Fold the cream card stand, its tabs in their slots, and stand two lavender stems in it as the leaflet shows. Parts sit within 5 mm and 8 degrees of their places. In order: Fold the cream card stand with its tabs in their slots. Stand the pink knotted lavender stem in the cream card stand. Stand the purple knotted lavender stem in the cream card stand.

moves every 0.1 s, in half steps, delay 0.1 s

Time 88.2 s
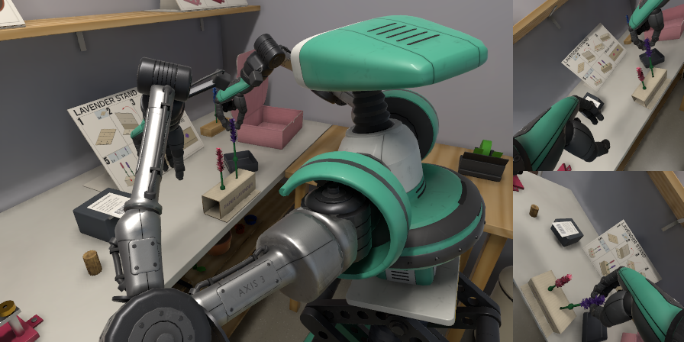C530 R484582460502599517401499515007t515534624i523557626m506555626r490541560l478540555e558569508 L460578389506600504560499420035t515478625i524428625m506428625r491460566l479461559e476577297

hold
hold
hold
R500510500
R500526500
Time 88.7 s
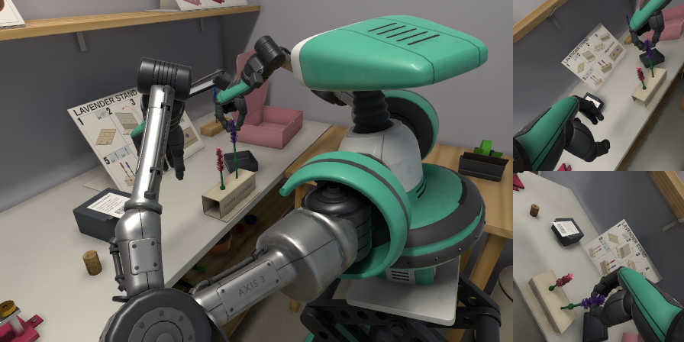C530 R484582460502599517401499515007t515534624i523557626m506555626r490541560l478540555e558570508 L460578389506600504560499420035t515478625i524428625m506428625r491460566l479461559e476577297

R502540498
R502546498
R502542498
R502534500
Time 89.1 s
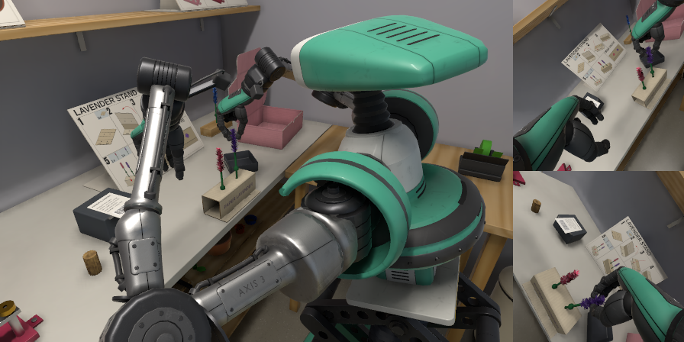C530 R484590459502599517401499515007t515534624i523557626m506555626r490541560l478540555e559573509 L460578389506600504560499420035t515478625i524428625m506428625r491460566l479461559e476577297

R502522500
R500512500
R500504500
hold
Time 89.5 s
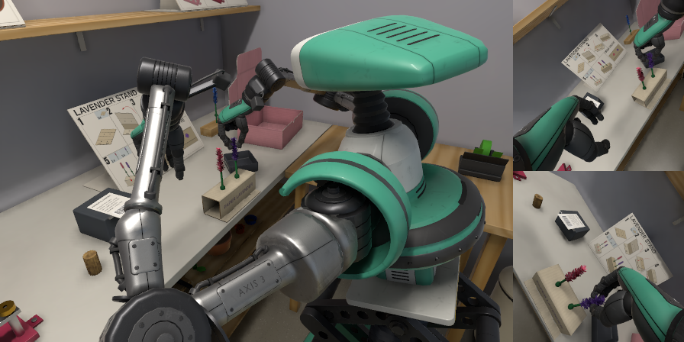C530 R484596459502599517401499515007t515534624i523557626m506555626r490541560l478540555e560576509 L460578389506600504560499420035t515478625i524428625m506428625r491460566l479461559e476577297

hold
R500502500
R500504500
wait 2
R506504500
R510504500e510496504
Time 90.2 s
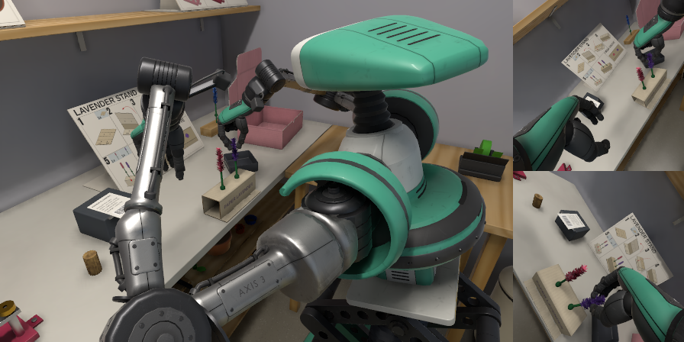C530 R484596459501599517401499515007t515534624i523557626m506555626r490541560l478540555e560576510 L460578389506600504560499420035t515478625i524428625m506428625r491460566l479461559e476577297

R504504496
R496502492
R490502496
R488502504
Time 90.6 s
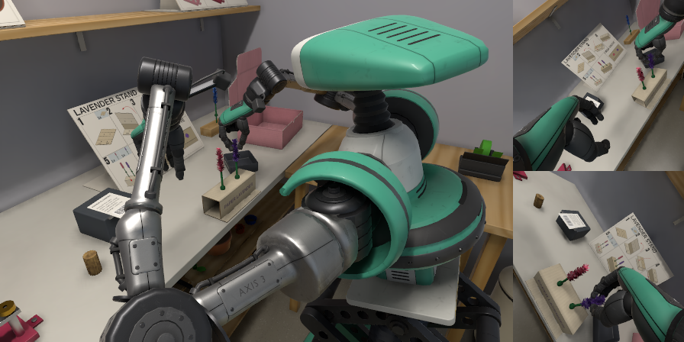C530 R485596459501599517401499515007t515534624i523557626m506555626r490541560l478540555e560576510 L460578389506600504560499420035t515478625i524428625m506428625r491460566l479461559e476577297

R496502510
R504502512
R506502504
R504504496
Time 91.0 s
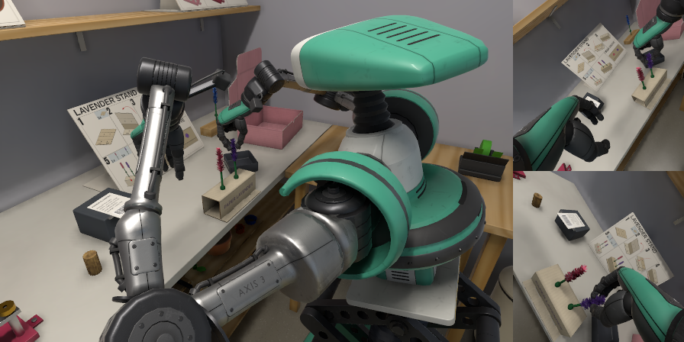C530 R483596460501599517401499515007t514534624i523557625m506555626r490541560l478540555e561576510 L460578389506600504560499420035t515478625i524428625m506428625r491460566l479461559e476577297

hold
R500504498t500504499m500497498
hold
hold
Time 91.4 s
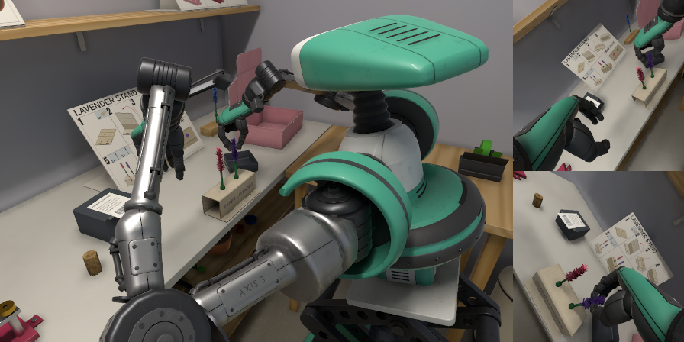C530 R484597460501599517401499515007t514534624i523557625m506555626r490541560l478540555e561576510 L460578389506600504560499420035t515478625i524428625m506428625r491460566l479461559e476577297

R500500500
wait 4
R500500500
hold
hold
Rt501504499i500497499
Rt500502500i500499500m500499500
Rt499500500i500501500m500501500
Rt500499500
Rt500498500i500502500m500502500
Rt500498500i500503500m500502500
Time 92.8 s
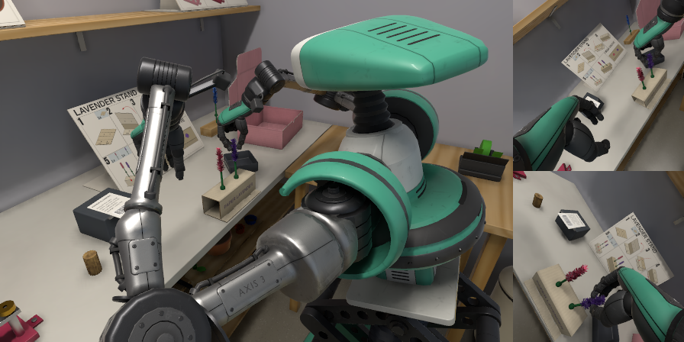C530 R484597459502599517401499515009t514532624i524558626m506556625r490541560l478540555e560576510 L460578389506600504560499420035t515478625i524428625m506428625r491460566l479461559e476577297

Rt500497500i500504500m500504500
Rt500495500i500507500m500509500r500500502l500500502
Rt501497500r500499503l501499503
hold
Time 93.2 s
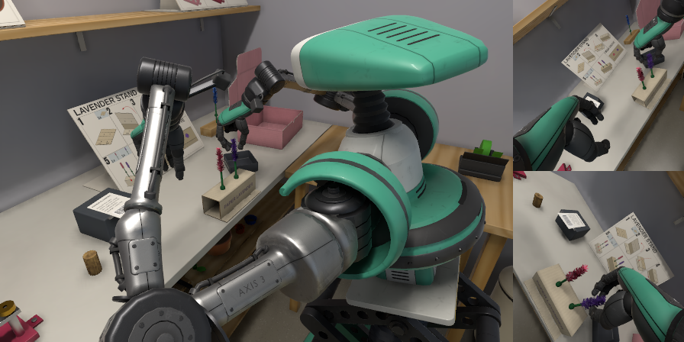C530 R484597459502599517401499515017t514529624i524562625m506561625r490541561l478540555e560576510 L460578389506600504560499420035t515478625i524428625m506428625r491460566l479461559e476577297

Rt501501500i500501500m500501500r500500502l501499502
R502494500t500498500i500503500m500503500r500500502l500500502
R502488500t500500501i500501500m501500500
R500476500t500495500i500505500m501505500r500500502
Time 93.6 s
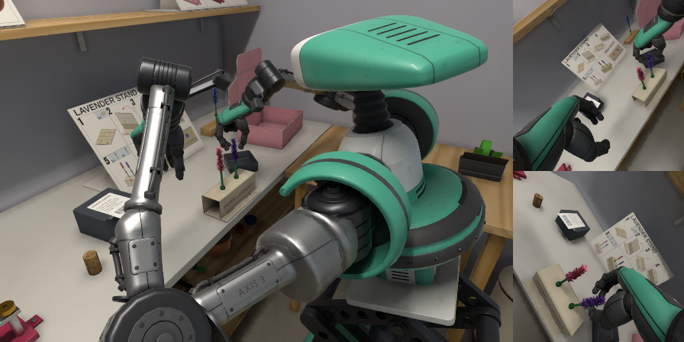C530 R484596460502599517401499515025t515527624i524567626m506567625r491540565l479539559e560576510 L460578389506600504560499420035t515478625i524428625m506428625r491460566l479461559e476577297

R500460500t500499500i500501500m500501500
R500450498t500495500i500504500m500505500
R500448500
R500456500t500497500
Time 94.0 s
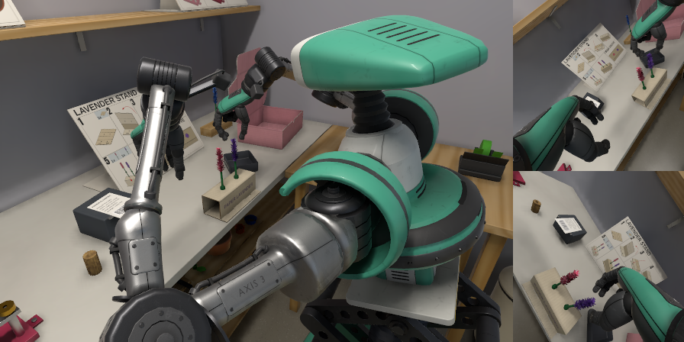C530 R484587459501599517401499515032t515523625i524570626m506570625r491540566l479539559e559573509 L460578389506600504560499420035t515478625i524428625m506428625r491460566l479461559e476577297

R500470500
R500484500
R500494500
hold
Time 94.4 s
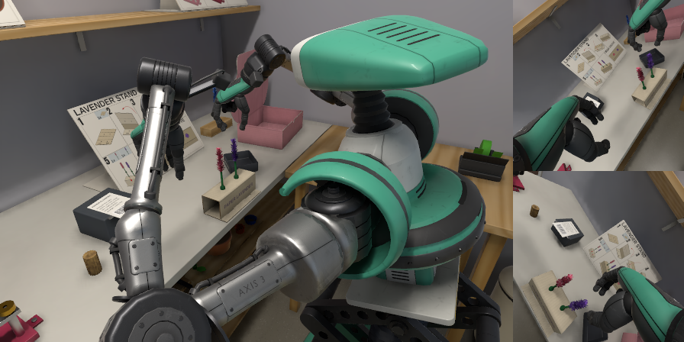C530 R484582459502599517401499515035t515522625i524572626m507572625r491540566l479539559e557570508 L460578389506600504560499420035t515478625i524428625m506428625r491460566l479461559e476577297

hold
R510498508
R520494520
R536492536
R552490548e568502524
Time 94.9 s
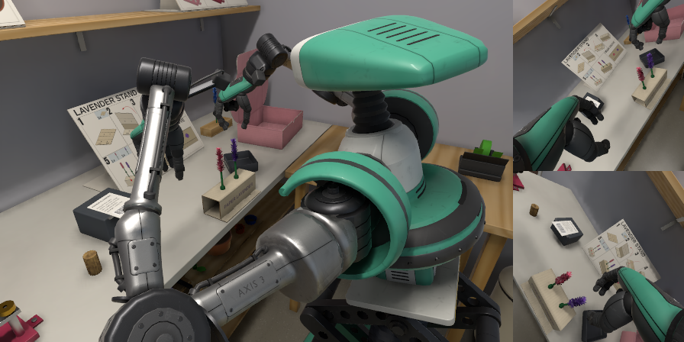C530 R486581461502599517401499515036t515522625i524572626m507572625r491540566l479539559e560570509 L460578389506600504560499420035t515478625i524428625m506428625r491460566l479461559e476577297

R566486562
R572482568
R568486564
R558488554
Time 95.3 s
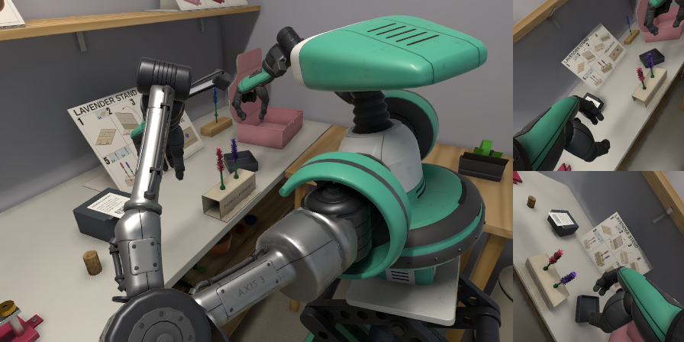C530 R499579474501599517401498515036t515522625i524572626m507572625r491540566l479539559e578572514 L460578389506600504560499420035t515478625i524428625m506428625r491460566l479461559e476577297

R542490540
R526492526
R512496512
R504498504500500500500
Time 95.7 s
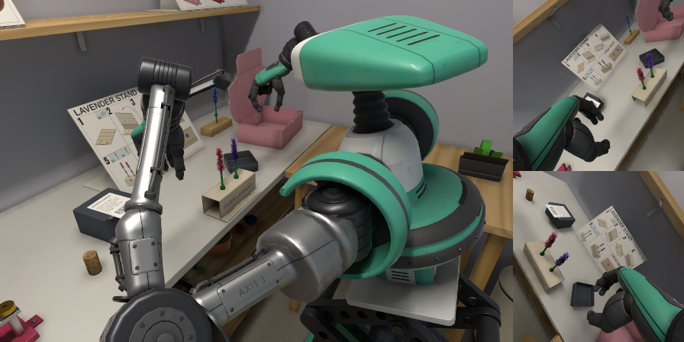C530 R509577483502599517401499515036t515522625i524572626m507572625r491540566l479539559e591573514 L460578389506600504560499420035t515478625i524428625m506428625r491460566l479461559e476577297

R500500500
hold
hold
hold
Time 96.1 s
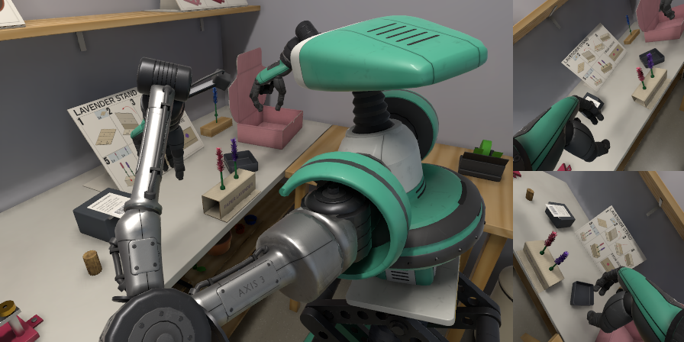C530 R510577483501599517401499515036t515522625i524572626m507572625r491540566l479539559e592573514 L460578389506600504560499420035t515478625i524428625m506428625r491460566l479461559e476577297

hold
hold
hold
hold
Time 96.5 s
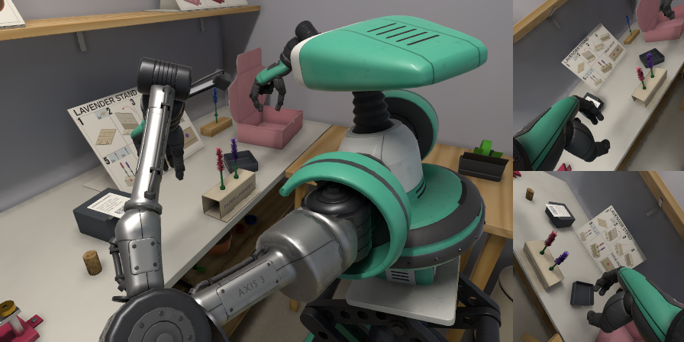C530 R510577483502599517401499515036t515522625i524572626m507572625r491540566l479539559e592573514 L460578389506600504560499420035t515478625i524428625m506428625r491460566l479461559e476577297

hold
hold
hold
hold
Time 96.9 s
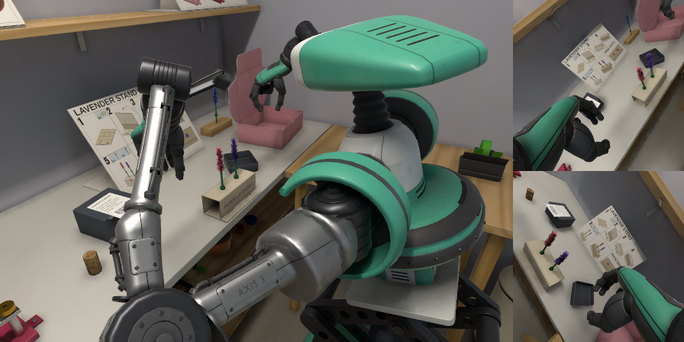C530 R510577483502599517401499515036t515522625i524572626m507572625r491540566l479539559e592573514 L460578389506600504560499420035t515478625i524428625m506428625r491460566l479461559e476577297

done
